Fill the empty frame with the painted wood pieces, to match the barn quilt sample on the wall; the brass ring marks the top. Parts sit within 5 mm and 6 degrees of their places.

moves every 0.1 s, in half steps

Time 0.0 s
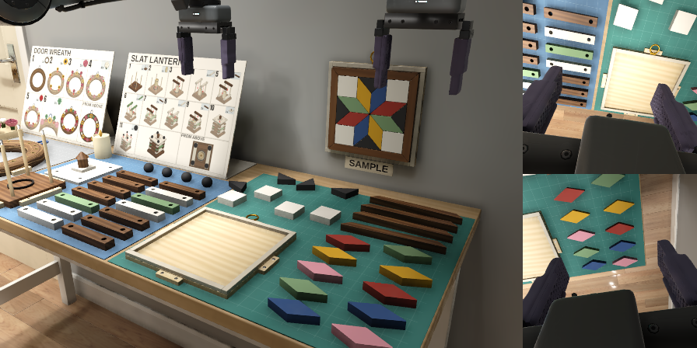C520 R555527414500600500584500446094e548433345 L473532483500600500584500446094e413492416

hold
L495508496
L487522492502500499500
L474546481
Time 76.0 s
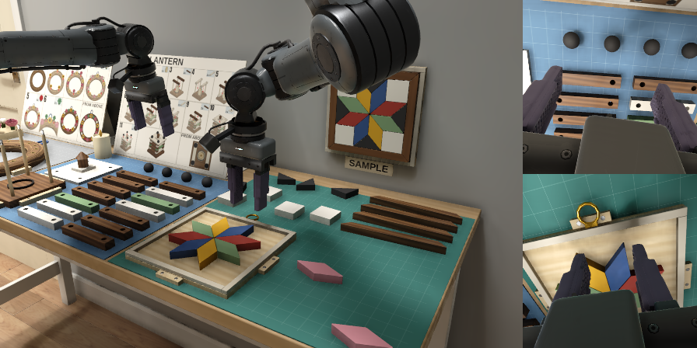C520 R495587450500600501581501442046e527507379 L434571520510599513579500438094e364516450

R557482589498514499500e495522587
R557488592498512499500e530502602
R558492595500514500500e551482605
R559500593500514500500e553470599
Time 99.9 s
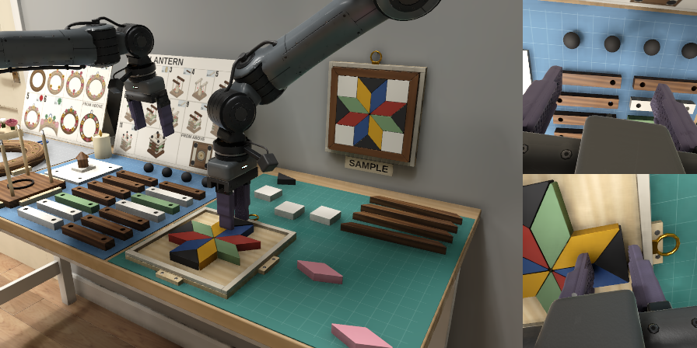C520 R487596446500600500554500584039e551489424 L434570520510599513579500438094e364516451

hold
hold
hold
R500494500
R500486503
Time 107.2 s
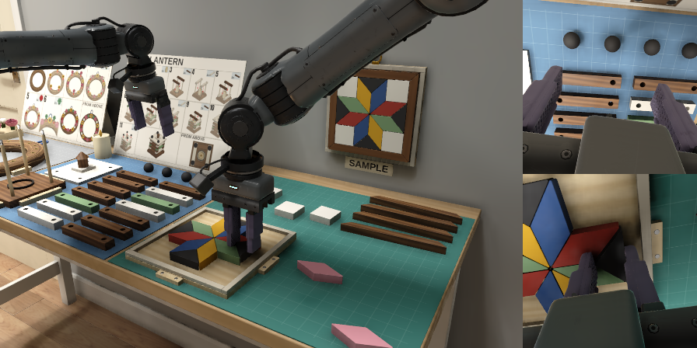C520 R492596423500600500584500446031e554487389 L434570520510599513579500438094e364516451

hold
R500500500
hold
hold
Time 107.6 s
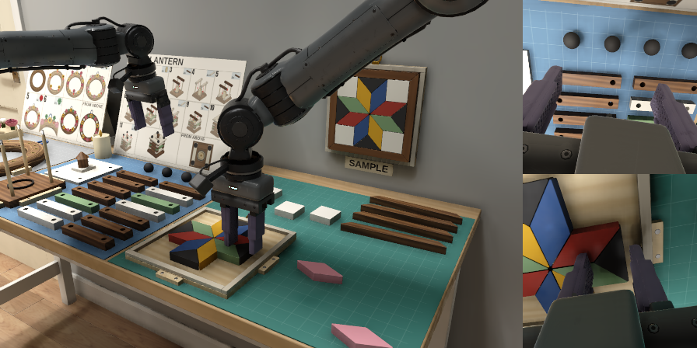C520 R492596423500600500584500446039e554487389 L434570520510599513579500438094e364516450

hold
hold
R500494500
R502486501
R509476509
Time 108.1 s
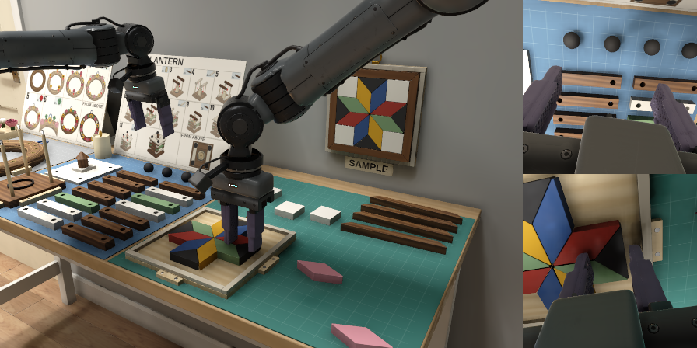C520 R492595423499600500584501447039e555487389 L434570520510599513579500438094e364516450

R519470518500502500523
R543466540500504500500
R566468562498504499500e521476522
R582476578498504499500e522476535
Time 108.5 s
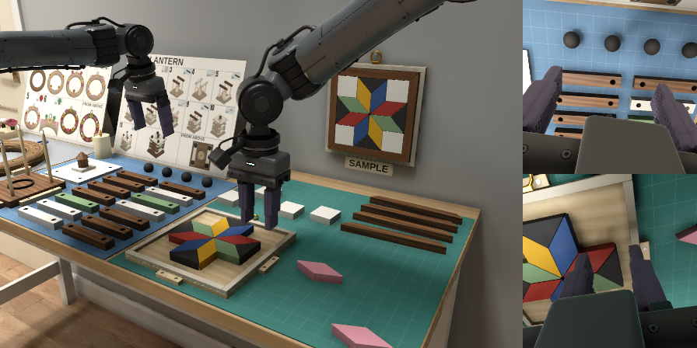C520 R501587432500600500583500445039e558482391 L434571520510599513579500438094e364516450

R588488587500506500500e518480537
R591500586500506500500e512486538
R591508586500506500500
R583514581500506500500
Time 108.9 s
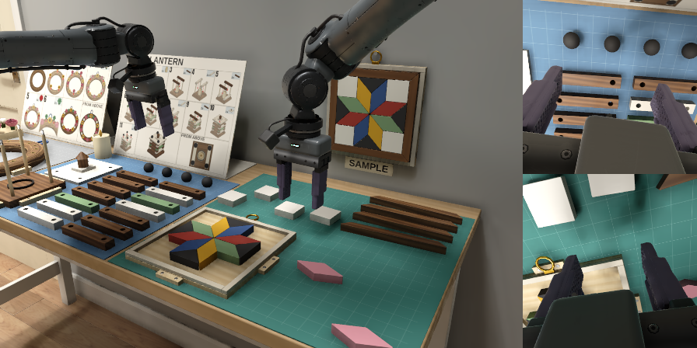C520 R521587451500600500581500441062e561479399 L434571520510599513579500438094e364516451

R572516568500504500500
R548512546
R525506523500502500500
R510504510
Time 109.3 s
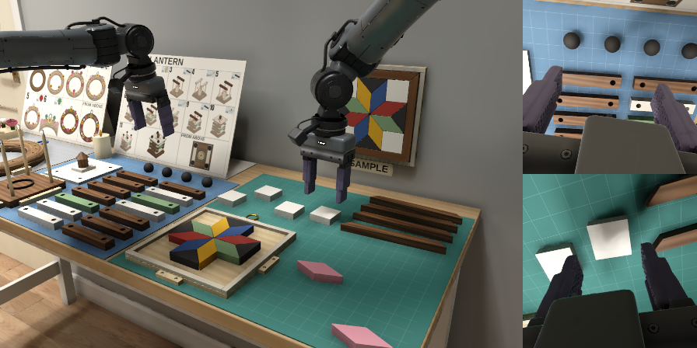C520 R532589462499600500579501439062e561480405 L434570520510599513579500438094e364516451

hold
hold
hold
R501512498
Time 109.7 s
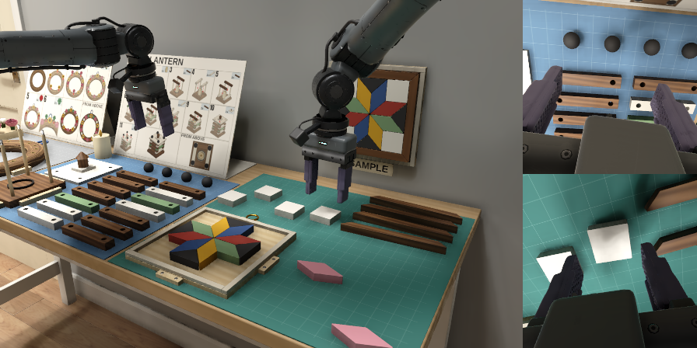C520 R533590462499600500579501439062e561480405 L434571520510599513579500438094e364516451

R501524498
R498534499
R500538500
R498532499e492510511
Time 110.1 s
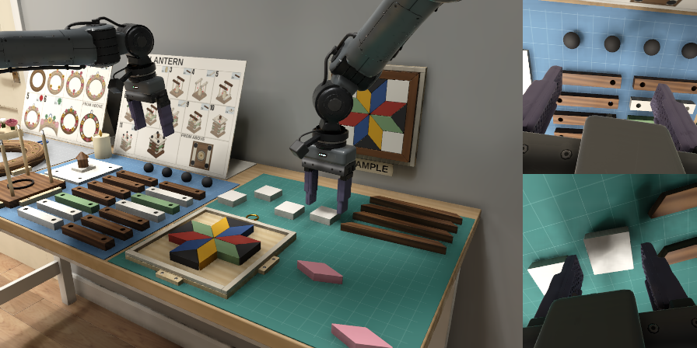C520 R533597462499600500579501439062e558483406 L434571520510599513579500438094e364516451

R498518499
R502506501501500498500
hold
hold
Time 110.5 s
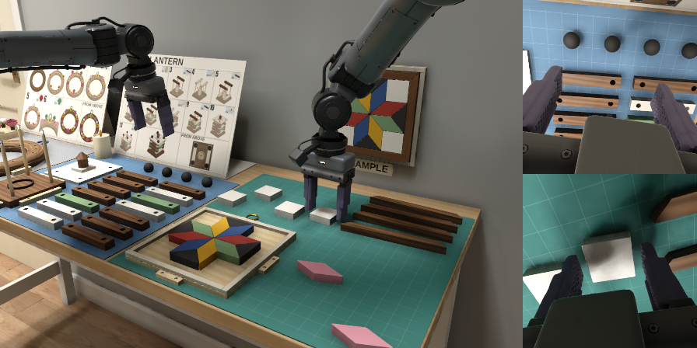C520 R533599462500600500579500439062e558484407 L434571520510599513579500438094e364516451

hold
R500500500500500500474
hold
hold
hold
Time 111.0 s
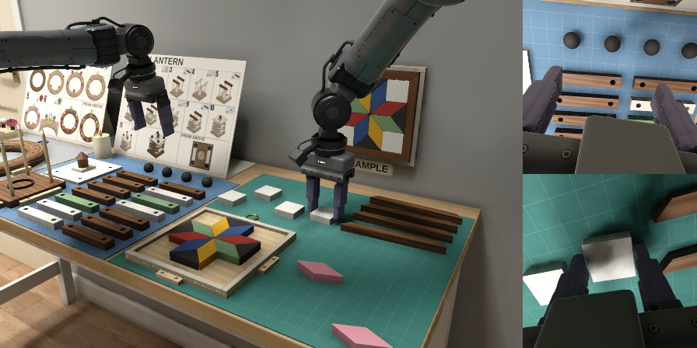C520 R533599462500600500579500439047e558484407 L434570520510599513579500438094e364516450

hold
hold
R500500500500500500490
R500492500
R500482500
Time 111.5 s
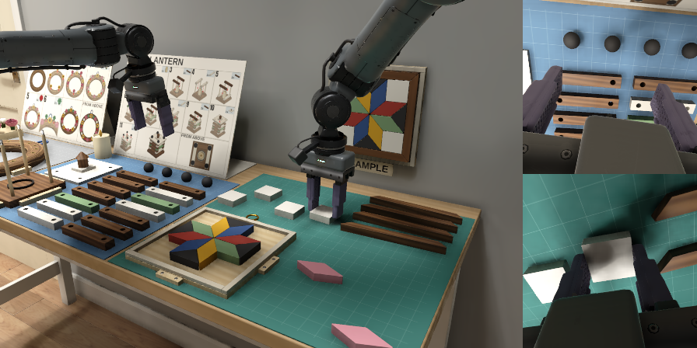C520 R532598462500600501579500439046e558484407 L434570520510599513579500438094e364516450

R500472500
R495466497
R482466484498498499500
R462470471
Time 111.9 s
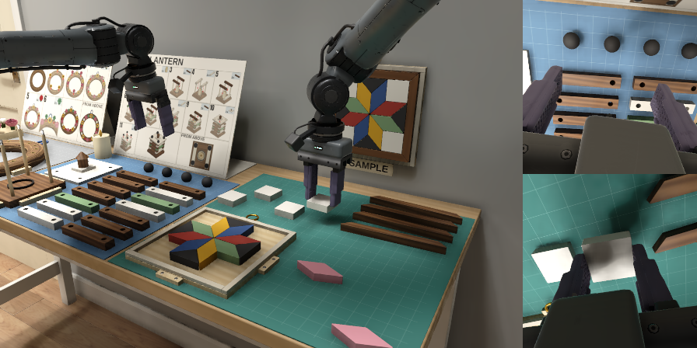C520 R530591460501600500580500440046e560481405 L434570520510599513579500438094e364516450

R439478454500496500500
R422486440499494502500
R416494435499494502500e493508478
R415502437500492500500e490514483
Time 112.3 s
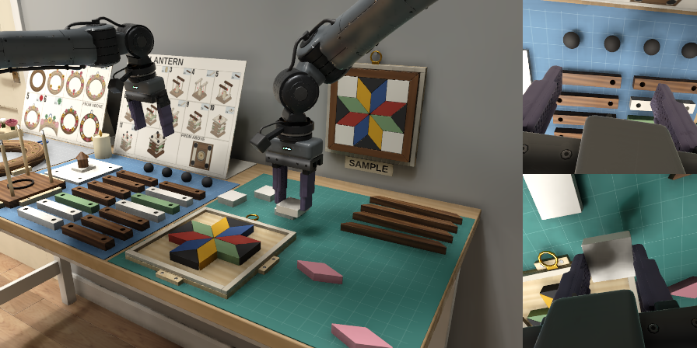C520 R512588447500600500582500443046e560482399 L434571520510599513579500438094e364516450

R421510442500494500500e484520484
R429514447500494500500e483520486
R454510465
R477506481
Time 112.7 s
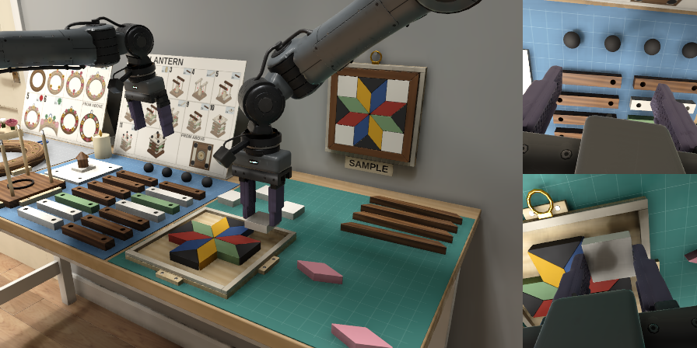C520 R500590437501600500584499446046e556486396 L434571520510599513579500438094e364516450

R492502494
hold
hold
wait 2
R500508500
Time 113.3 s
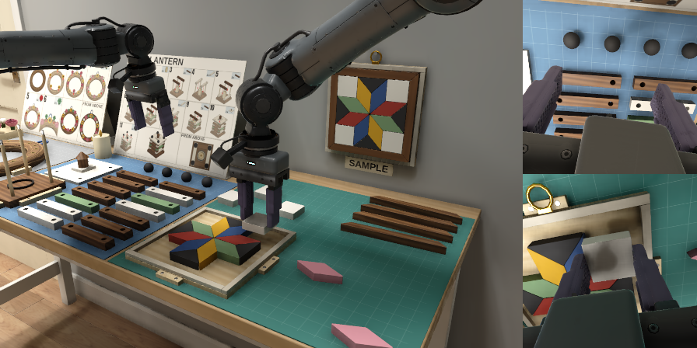C520 R499591437500600500584500446046e556486396 L434570520510599513579500438094e364516450

R500516500
R500520500
R500520500
R498516499
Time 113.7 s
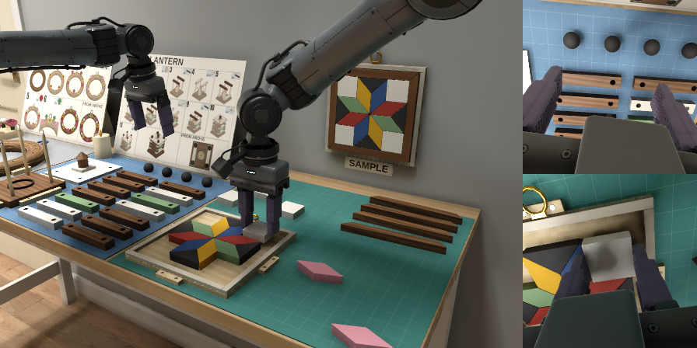C520 R499595436500600500584499446046e555488396 L434570520510599513579500438094e364516451

R496510499
R496504499
R496502499502500501510
R498502499500500500508
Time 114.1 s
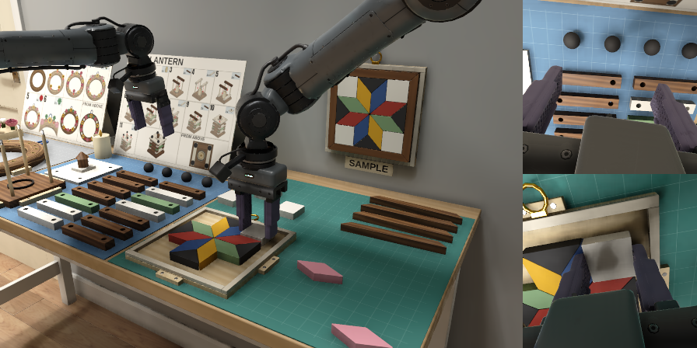C520 R498596436500600500584500446046e554488396 L434570520510599513579500438094e364516451

hold
hold
hold
hold
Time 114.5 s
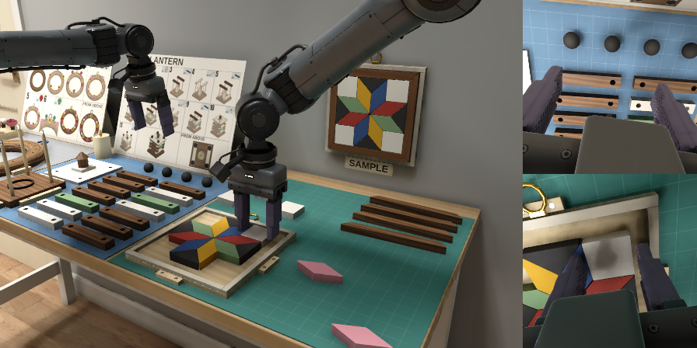C520 R498596436500600500584500446054e554489396 L434570520510599513579500438094e364516451

hold
hold
R500494500
R502486501
R504476508
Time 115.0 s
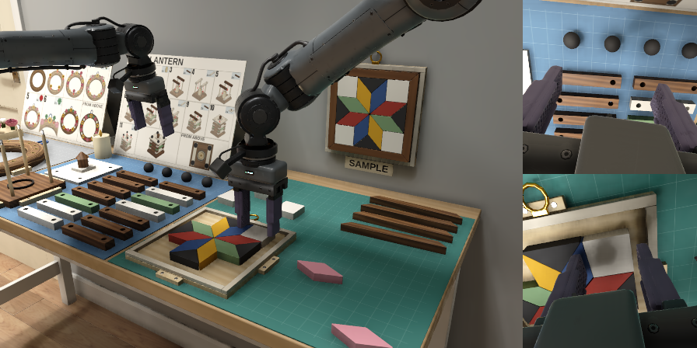C520 R498594436500600500584500446054e555488396 L434571520510599513579500438094e364516450

R509470519500500500508
R524470546500502500500e510490524
R535472572500504500500e510490541
R544482587500504500500e503496551
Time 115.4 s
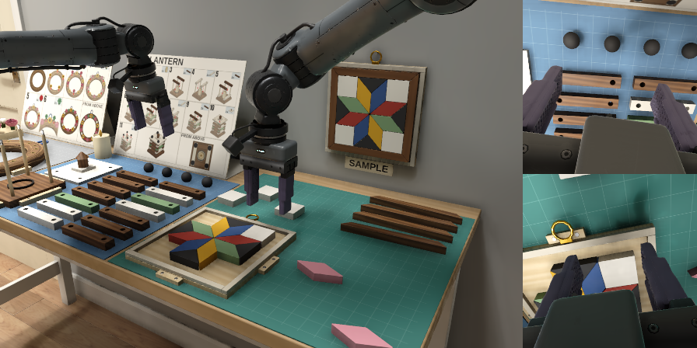C520 R504588448500600500583500444062e556486401 L434570520510599513579500438094e364516450

R546496591500504500500e498500555
R545506588500504500500
R540512578
R525510552500502500500
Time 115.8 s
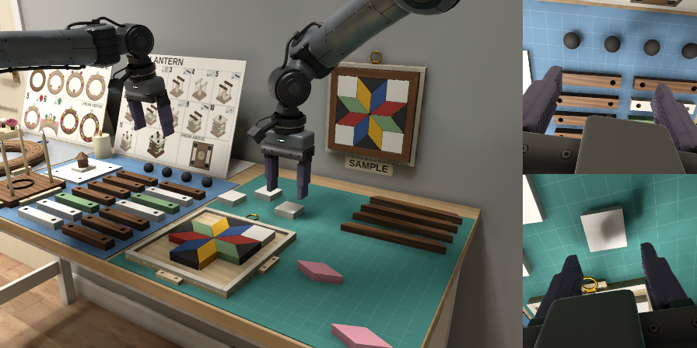C520 R514589466500600500582500442062e555487412 L434570521510599513579500438094e364516451

R512506528
R506504509
hold
hold
hold
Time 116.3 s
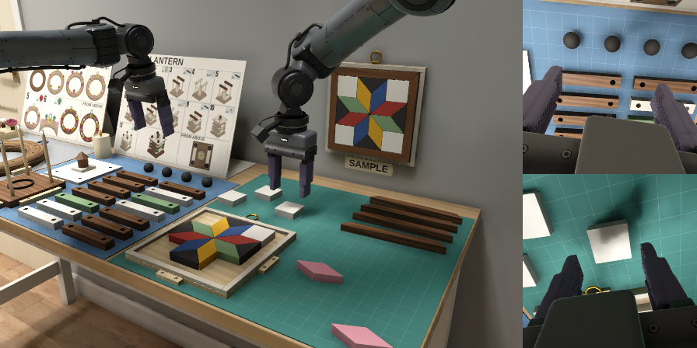C520 R515590469500600500582500442062e555487414 L434570520510599513579500438094e364516451

R500512500
R500524500
R498534499
R500538497
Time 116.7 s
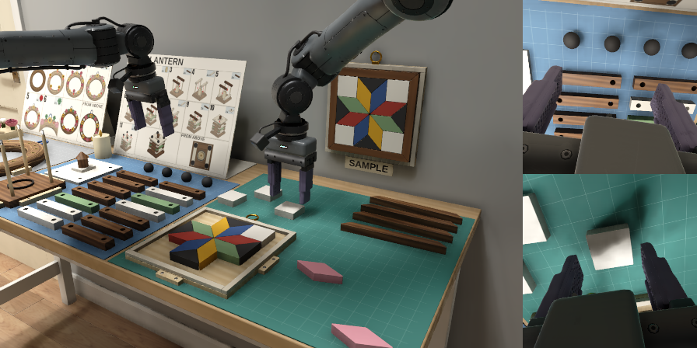C520 R514594469500600500582500442062e553489415 L434570520510599513579500438094e364516451

R501530498
R500518500
R499508502
hold
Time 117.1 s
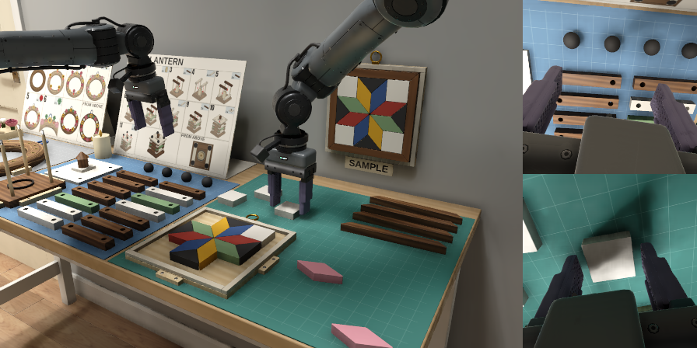C520 R514599469500600500582500442062e552491415 L434570520510599513579500438094e364516451

hold
hold
R501500498500500500474
hold
R500500500
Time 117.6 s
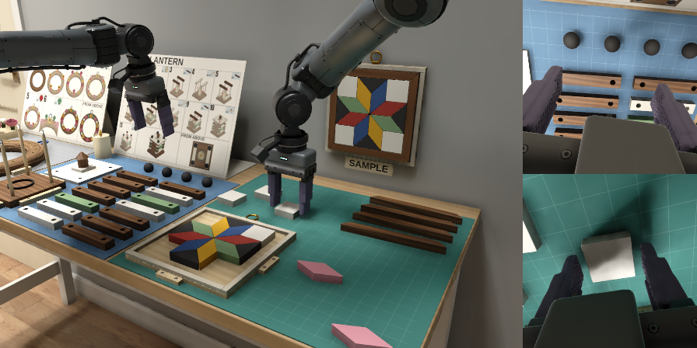C520 R515599468500600500582500442062e552491415 L434571520510599513579500438094e364516451

hold
hold
hold
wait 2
R500496500
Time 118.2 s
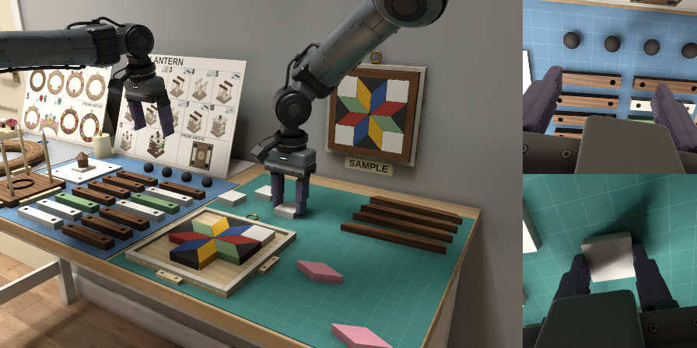C520 R514599469500600500582500442046e552491415 L434570520510599513579500438094e364516450

R500486500
R500476500
R500470500e512486504
R487466491
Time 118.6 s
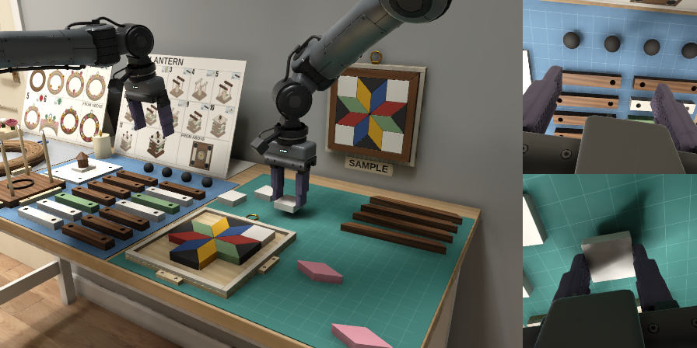C520 R514594468500600500582500442046e553489415 L434571520510599513579500438094e364516450

R470466476
R446472459497498500500
R423478446
R409482438500498500500
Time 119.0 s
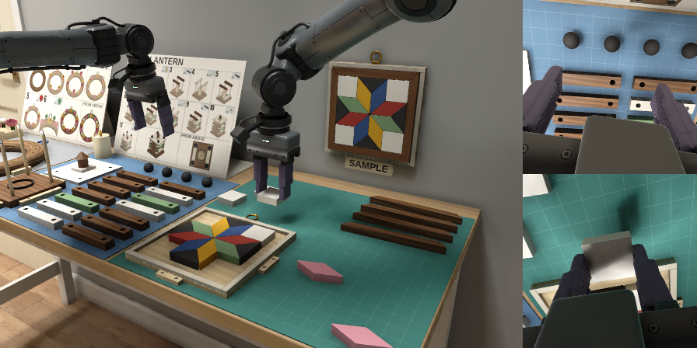C520 R503588460500600500582500443046e553490412 L434570521510599513579500438094e364516450

R405488433e478524489
R408494432500498500500e472528495
R407498434500496500500e465536495
R405506433e459540493
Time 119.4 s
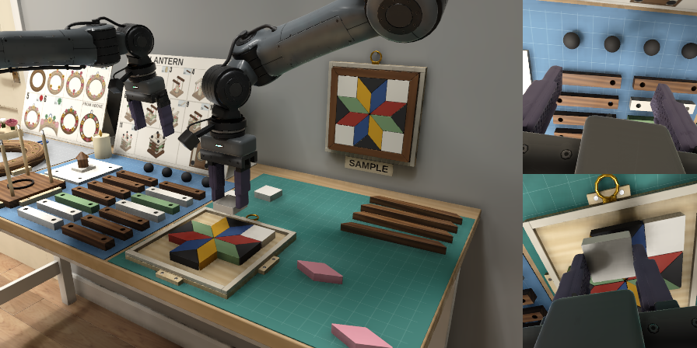C520 R482586445500600500583500445046e547496410 L434571520510599513579500438094e364516451

R407512431500498500500e451544480
R413516436500498500500e447544467
R418518442e451536465
R438514456500498500500e467522474
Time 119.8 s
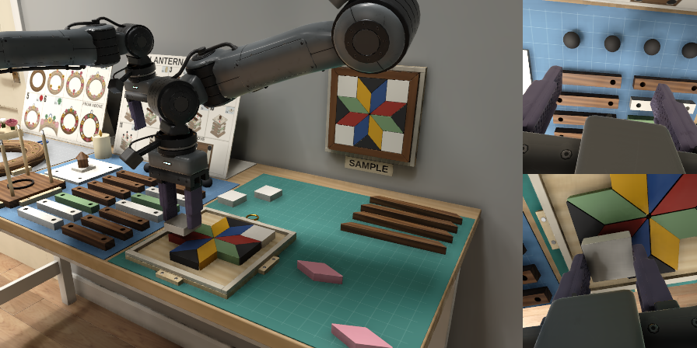C520 R462589431500600500584500446046e536506404 L434570520510599513579500438094e364516450

R464508472e483510490
R484504488e494502501
hold
hold
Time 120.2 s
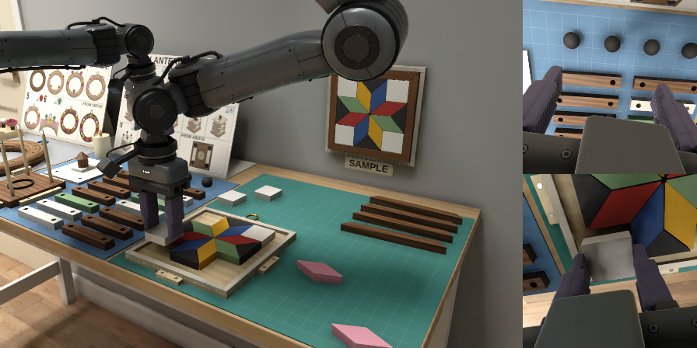C520 R457591427500600500584500446046e533507403 L434571520510599513579500438094e364516451

hold
hold
R500508500
R498516499
R500520500
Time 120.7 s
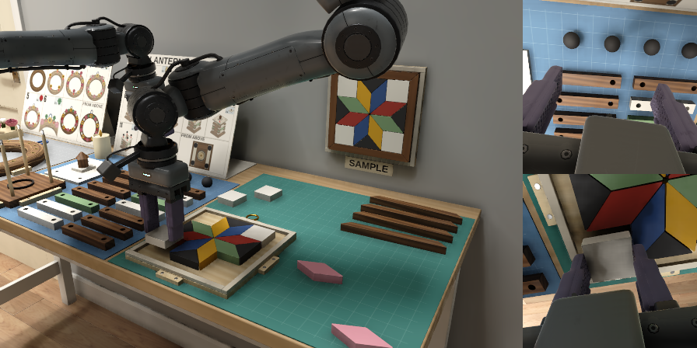C520 R457592427501600500584500446046e533507404 L434571520510599513579500438094e364516451

R500520500
R502514501
R504508501
R504504501
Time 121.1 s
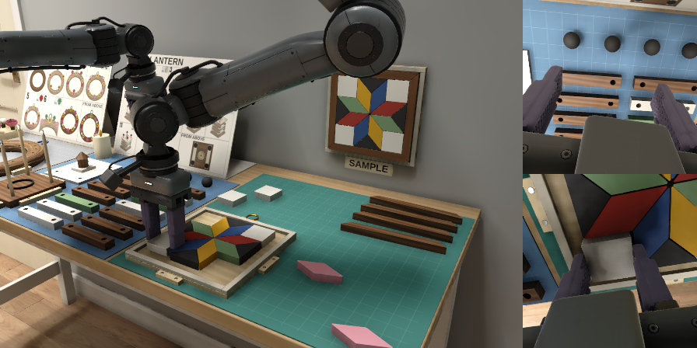C520 R458596427500600500584500446046e534507406 L434570520510599513579500438094e364516451

R503502500500500500510
R502502501500500500508
hold
hold
